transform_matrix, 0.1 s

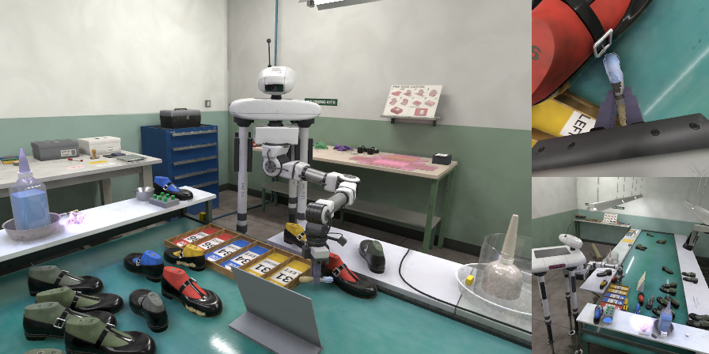R 793 76 734, 7 1 -100, 99 9 7, 14. Base. Camera 1774 -181 1326, -97 8 -24, 8 100 2
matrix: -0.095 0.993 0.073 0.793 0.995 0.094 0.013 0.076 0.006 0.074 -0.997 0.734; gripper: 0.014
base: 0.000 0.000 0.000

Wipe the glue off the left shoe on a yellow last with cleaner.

matrix: 0.192 0.980 0.048 0.812 0.981 -0.192 -0.012 0.088 -0.003 0.050 -0.999 0.749; gripper: 0.000
